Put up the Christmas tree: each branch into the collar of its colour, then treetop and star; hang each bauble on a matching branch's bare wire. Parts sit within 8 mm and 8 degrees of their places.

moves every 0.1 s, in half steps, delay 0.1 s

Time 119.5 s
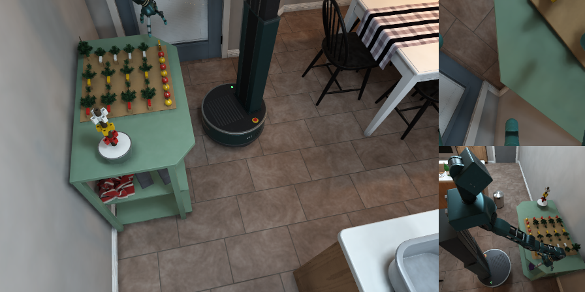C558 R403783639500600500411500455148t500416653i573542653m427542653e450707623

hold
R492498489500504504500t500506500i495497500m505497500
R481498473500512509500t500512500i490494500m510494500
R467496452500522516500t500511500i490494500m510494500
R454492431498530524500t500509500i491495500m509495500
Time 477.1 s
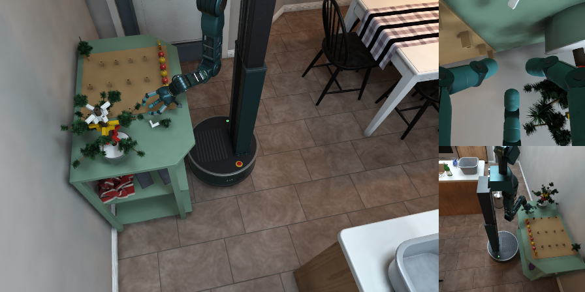C558 R420780476420554476488445417036t500474652i522513653m477513653e494760530

R510502501557468510500
R513504501560470511500
R516504499560472511500
R518504498560472511500
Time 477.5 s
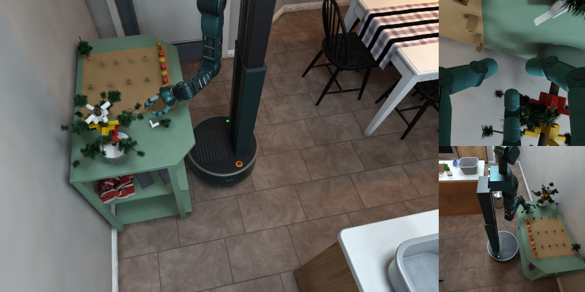C558 R422781477421558482513487402036t500474652i522513653m477513653e494760529

R521504496558472512500
R523504492558472512500
R524502489559472509500
R526502485559472509500
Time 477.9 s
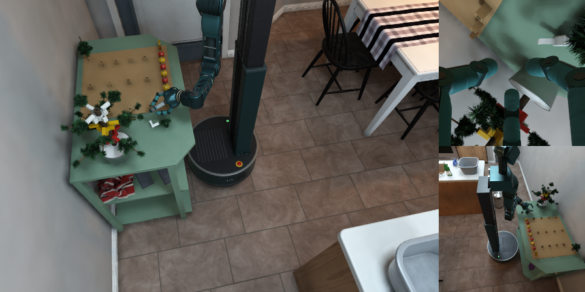C558 R427781476419557491532532411036t500474652i522513653m477513653e495760529

R529504483559474506500
R530506480560474504500
R529510478561474498500
R528512477562478492500
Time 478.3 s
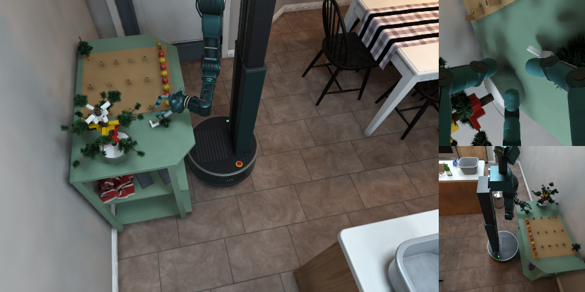C558 R433782472417556500546568443036t500474652i522513653m477513653e495760528

R525512476561482486500
R523514477559484477500
R519514478557486470500
R515512476555488464500
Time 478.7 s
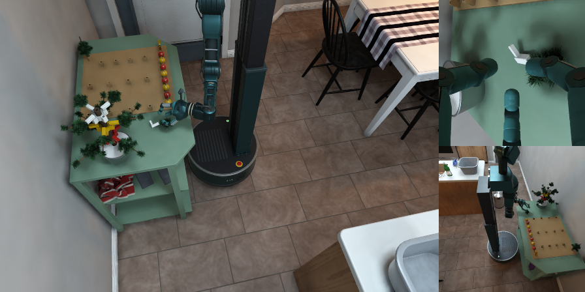C558 R439785467424563517561578484036t500474652i523513653m477513653e495760522

R512512478553488460500
R510510479550484460500
R511508481547480462500
R511506483543480467500
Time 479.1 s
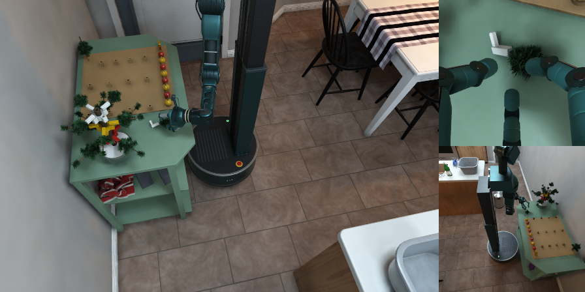C558 R442788463441572537580556520036t500474652i523513653m477513653e494758512

R507504488532482476500
R504502495522488486500
R502502499510494493500
hold
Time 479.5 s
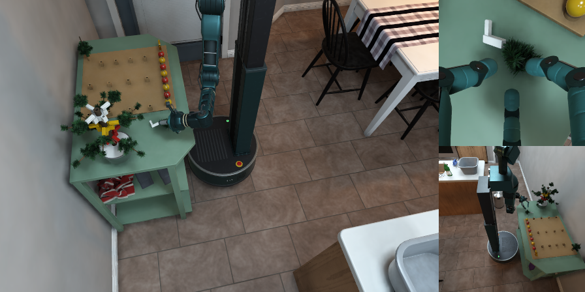C558 R444789461448571547584536539036t500474652i523513653m477513653e494757507

R500500500500500500500
hold
R498502501
R489512509
R480524520499502498500
R477530523
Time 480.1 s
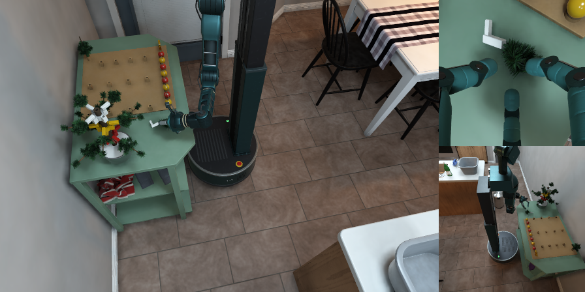C558 R443790462448571547584536540036t500474652i522513653m477513653e493757507

R479528519
R486520514
R491514511
hold
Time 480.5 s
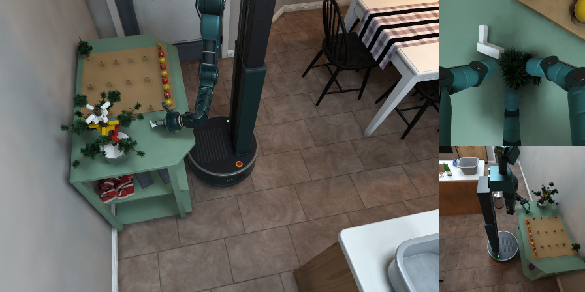C558 R438796466449572547585536539036t500474652i522513653m477513653e492758511

R498502501
Rt500502500i497498499m503498499
Rt500505500i495497499m505497499
Ri495497500m505497500
Rt500505500i501500500m504498500
